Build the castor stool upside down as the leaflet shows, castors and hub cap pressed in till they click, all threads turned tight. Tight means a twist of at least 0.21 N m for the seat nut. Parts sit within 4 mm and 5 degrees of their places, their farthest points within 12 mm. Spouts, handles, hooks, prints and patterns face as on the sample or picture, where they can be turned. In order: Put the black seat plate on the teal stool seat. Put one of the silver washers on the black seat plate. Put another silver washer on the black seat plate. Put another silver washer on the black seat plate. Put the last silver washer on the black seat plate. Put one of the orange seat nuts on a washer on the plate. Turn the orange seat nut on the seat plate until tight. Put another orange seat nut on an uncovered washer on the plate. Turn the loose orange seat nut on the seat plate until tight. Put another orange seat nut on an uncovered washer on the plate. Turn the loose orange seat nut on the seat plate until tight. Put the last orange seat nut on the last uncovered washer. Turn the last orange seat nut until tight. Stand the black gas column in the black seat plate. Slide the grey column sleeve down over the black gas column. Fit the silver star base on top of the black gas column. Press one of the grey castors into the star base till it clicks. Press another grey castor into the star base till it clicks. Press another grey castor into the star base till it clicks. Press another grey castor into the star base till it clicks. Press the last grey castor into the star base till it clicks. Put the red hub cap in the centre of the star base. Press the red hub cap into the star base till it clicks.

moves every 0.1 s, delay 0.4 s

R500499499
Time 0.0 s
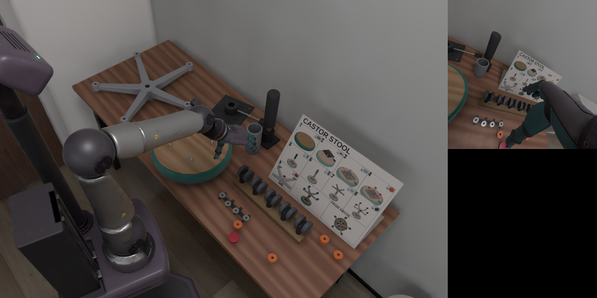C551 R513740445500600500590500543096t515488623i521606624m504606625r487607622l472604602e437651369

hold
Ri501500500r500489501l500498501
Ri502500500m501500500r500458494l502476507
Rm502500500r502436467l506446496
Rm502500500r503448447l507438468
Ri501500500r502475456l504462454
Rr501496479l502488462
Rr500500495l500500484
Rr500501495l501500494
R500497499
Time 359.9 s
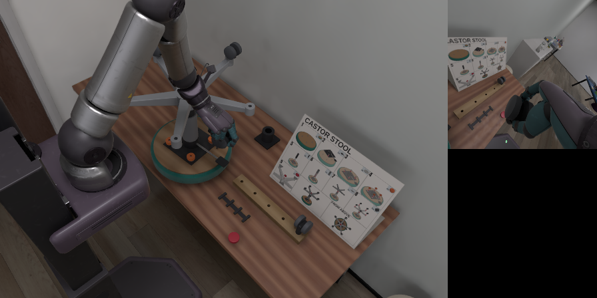C551 R498717443502600498581497441039t514517624i523565625m506577626r490543556l478542551e468589415

R460500510500504501500
R474516506
R486524503
R494523501
R498517500
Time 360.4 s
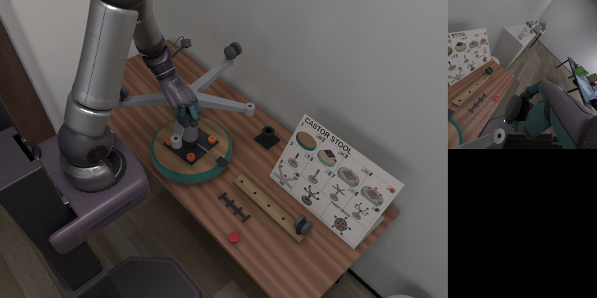C551 R474703448501600497569497427039t514517624i523565625m506577626r490543556l478542551e458584414

hold
R500503498
hold
hold
hold
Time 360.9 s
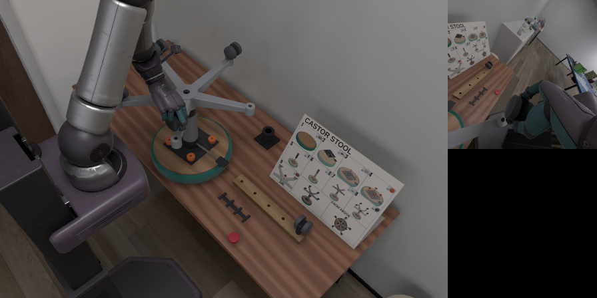C551 R469712450500600497568498426039t514517624i523565625m506577626r490543556l478542551e462588422

hold
hold
R500499497
R501499497
hold
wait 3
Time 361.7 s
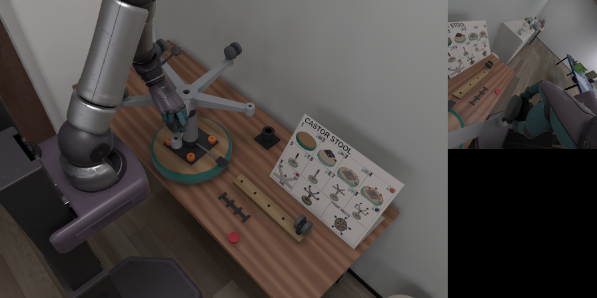C551 R469712450500600497568498426039t514517624i523565625m506577626r490543556l478542551e462588422

R500505496501500499500
R500511495502500498500
R500516494503501498500
R500516495503500498500
R500515496
R500512497
R500510498
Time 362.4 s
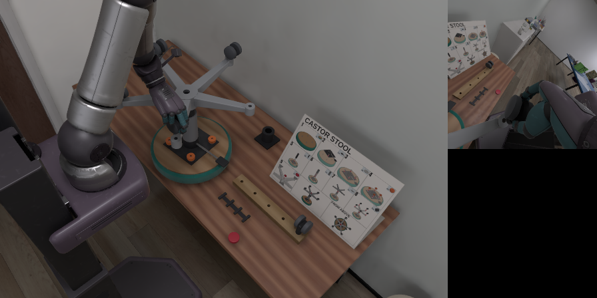C551 R469714449501600498568498426039t514517624i523565625m506577626r490543556l478542551e463590424

R500508498
R500505498i499486495m499480493
hold
hold
hold
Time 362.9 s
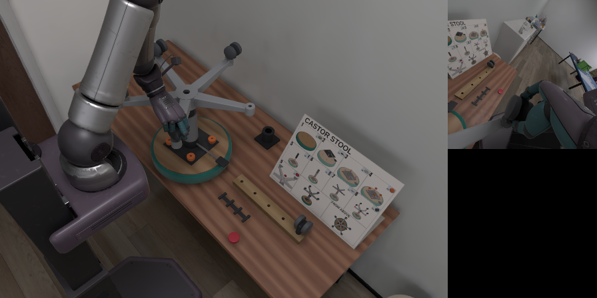C551 R469721448502600500568499426039t514517624i523565625m506577626r490543556l478542551e465593428

hold
hold
hold
R500504499
R500509498501500500500
R500512495502500500500
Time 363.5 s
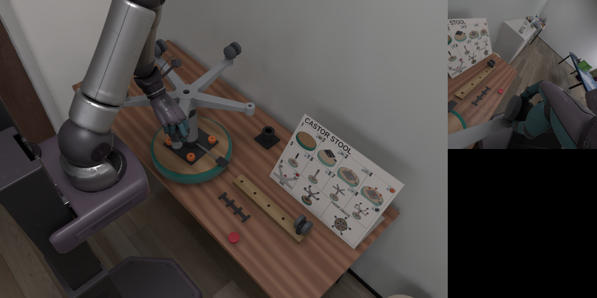C551 R469722448502600500568499426039t514517624i523564625m506577625r490543556l478542551e465593428

R499513491504500500500
R499514489505500499500
R498515490506500499500
R498515492505500500500
R499515493504500500500
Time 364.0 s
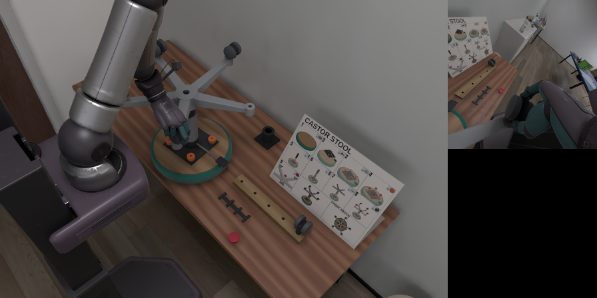C551 R469725447502600502568500426039t513517624i523565625m506578625r490543556l478542551e466595430

R499515496
R500515500
R500513502t505535490i498484495m500480495
hold
hold
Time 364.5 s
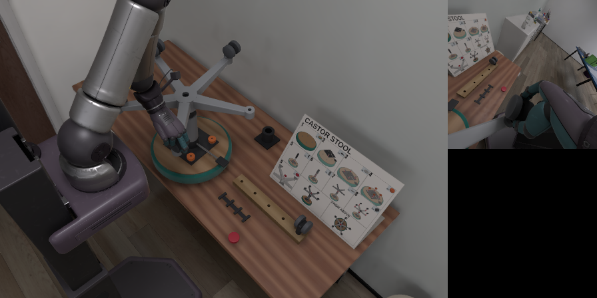C551 R469730443503600509567504426039t513518624i523565625m506578625r490543556l478542551e466596432

hold
R500503506499500501500
R500497509497500501500
R501491513496500501500
R501485514495500500500
R501482513495500500500
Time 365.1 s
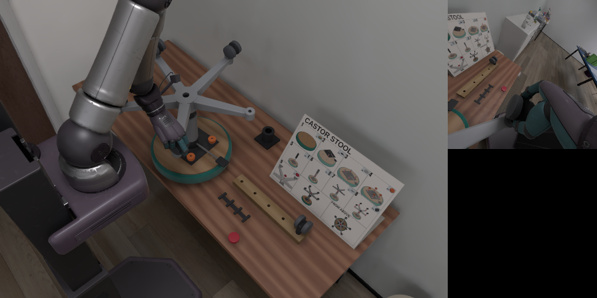C551 R469731443503600509567504426039t513518624i523565625m507578625r490543556l478542551e467597433

R500482509496500500500
R500484505
R500487502
R500491500
hold
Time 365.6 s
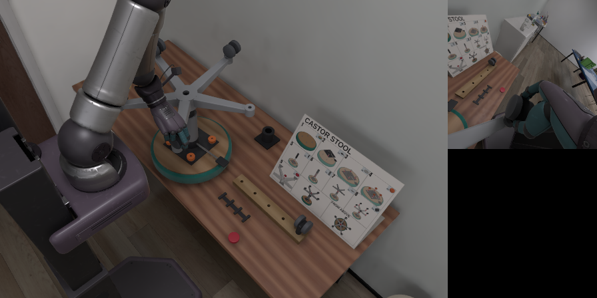C551 R469726447503600502567499426039t513518624i523566625m507579626r490543556l478542551e466595431

hold
hold
Rt504537489
hold
R499500496
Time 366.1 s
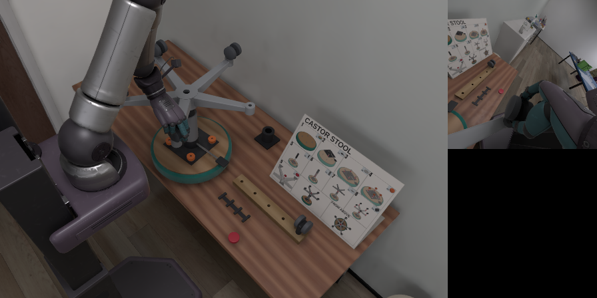C551 R469722449503600501567498426039t514516624i523564625m507577626r490543556l478542551e465594429

R498503495500501501500
R496507494500502501500
R495508495501503500500
R496507496501502500500
R498504497
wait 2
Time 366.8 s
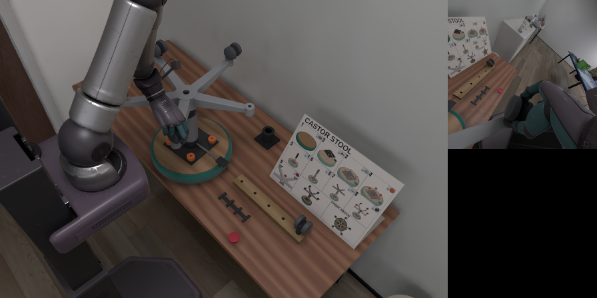C551 R468724447503600500566499425039t514517624i523564625m507577626r490543556l478542551e465595431

hold
Rt502519497i499492498m499490498
Rt501500500i500499500m500499500
Rt500498500i500502500m500502500
Rt500496500i500504500m500504500
Rt501492500i500517500m500510500r500499502l500499501
Rt501489500i500524500m500514499r500500504l500499503
Rt501493500i500522499m500508499r500499504l500499503
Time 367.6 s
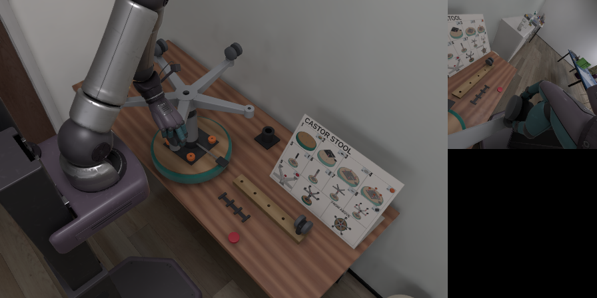C551 R468725447502600501566499425043t513515624i523565625m507579626r490543556l478542551e466595431

Rt501498500i500508499m499499499r500498506l501498506
Rt501501500i501499500r500498505
Rt501502500r500499504l500500503
Rr500500502l500500502
Ri500499500r500500502
